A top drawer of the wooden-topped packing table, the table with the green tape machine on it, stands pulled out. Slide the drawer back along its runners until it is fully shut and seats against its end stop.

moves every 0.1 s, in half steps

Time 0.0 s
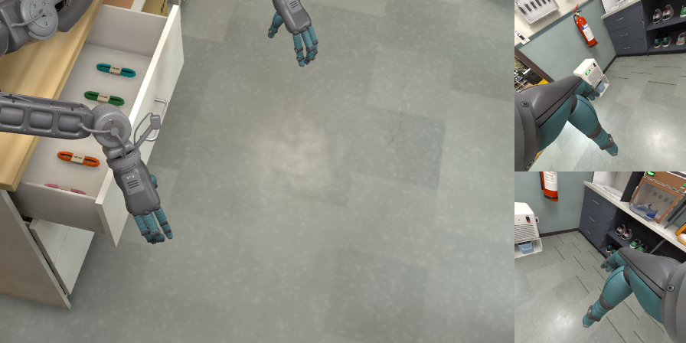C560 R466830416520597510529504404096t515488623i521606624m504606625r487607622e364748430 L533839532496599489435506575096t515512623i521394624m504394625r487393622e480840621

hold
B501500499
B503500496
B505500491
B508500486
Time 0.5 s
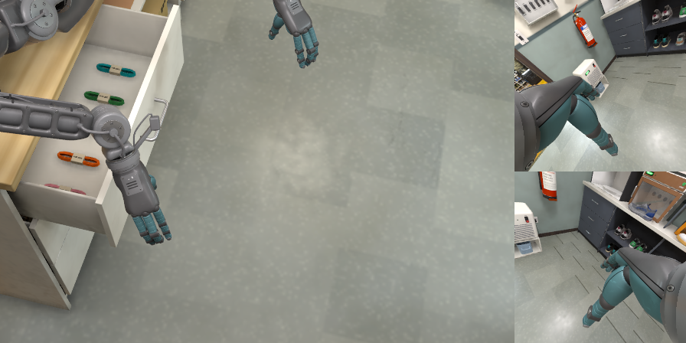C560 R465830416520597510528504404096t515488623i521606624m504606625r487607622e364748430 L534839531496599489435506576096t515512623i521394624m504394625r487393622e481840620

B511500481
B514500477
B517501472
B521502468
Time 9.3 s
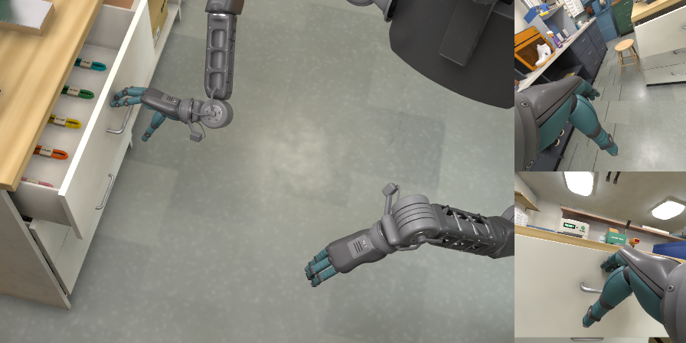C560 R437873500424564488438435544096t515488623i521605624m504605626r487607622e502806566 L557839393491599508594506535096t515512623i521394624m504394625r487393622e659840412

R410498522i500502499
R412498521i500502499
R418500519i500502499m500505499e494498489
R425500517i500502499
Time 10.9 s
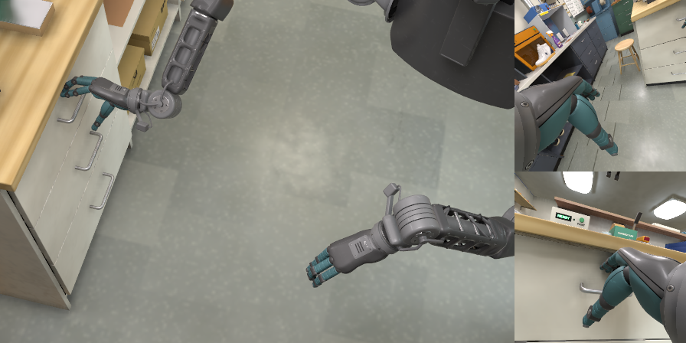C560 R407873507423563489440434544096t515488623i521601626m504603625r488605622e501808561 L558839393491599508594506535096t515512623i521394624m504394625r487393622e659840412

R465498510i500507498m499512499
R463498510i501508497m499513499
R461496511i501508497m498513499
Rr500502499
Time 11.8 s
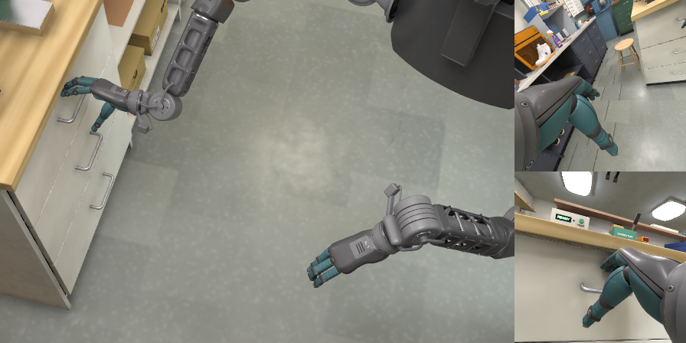C560 R407874506422562489441433544096t515488623i521605624m504604625r487608621e501809560 L558839393491599508594505535096t515512623i521394624m504394625r487393622e659840412

R509494501r500499500
R532494495
R557494489i500499501
R575496483i500494503m501498500
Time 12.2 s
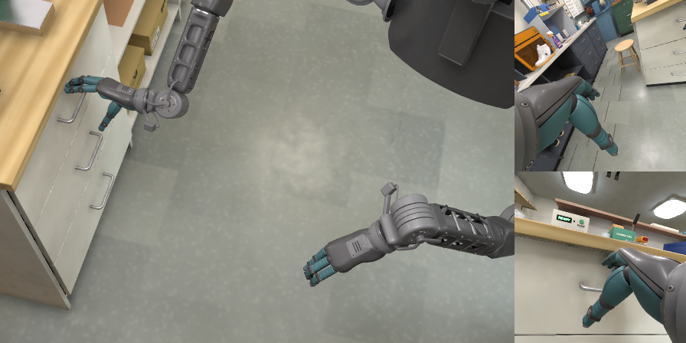C560 R413873506424564488438435544096t515488623i522613621m502619623r488607621e501806564 L557839393491599508594506535096t515512623i521394624m504394625r487393622e659840412

R580494479m502489502
R576492481i500496502m501489502
R566492484m501493501
R557494487m500497500
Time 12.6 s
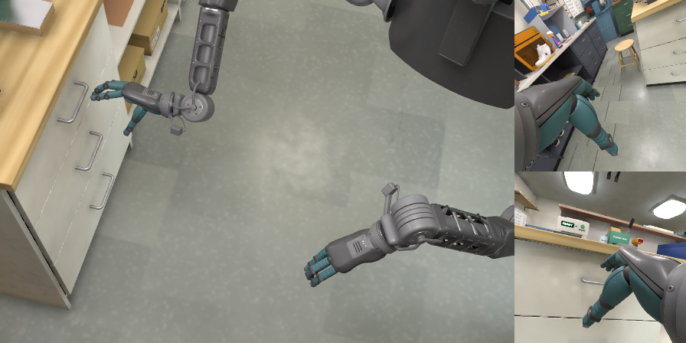C560 R429871502425565488438435544096t515488623i521606624m504608625r488607621e502804566 L557839393491599508594506535096t515512623i521394624m504394625r487393622e659840412

R541494490
R527496493
R514498497
hold
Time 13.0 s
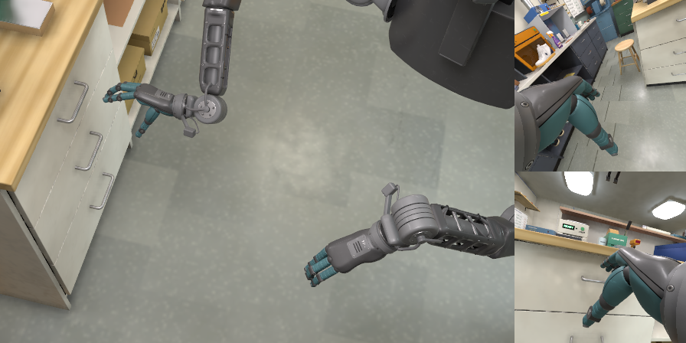C560 R435870500425565488438435544096t515488623i521606624m504607625r488607621e502804567 L557839393491599508594506535096t515512623i521394624m504394625r487393622e659840412

R500500500
hold
hold
hold
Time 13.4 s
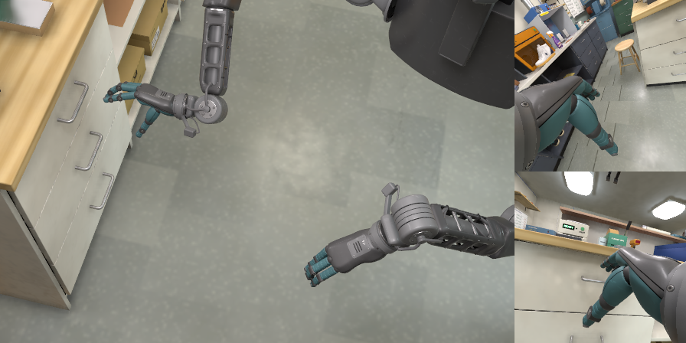C560 R436870500425565488438435544096t515488623i521606624m504607625r488607621e502804567 L557839393491599508594506535096t515512623i521394624m504394625r487393622e659840412

hold
hold
hold
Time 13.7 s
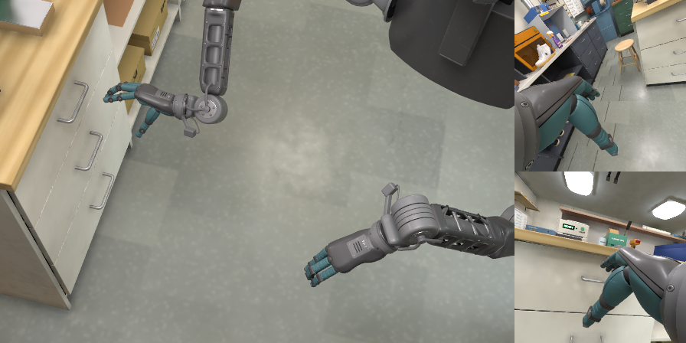C560 R435870500425565488437435544096t515488623i521606624m504607625r488607621e502804567 L557839393491599508594506535096t515512623i521394624m504394625r487393622e659840412

hold
hold
hold
hold
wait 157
done
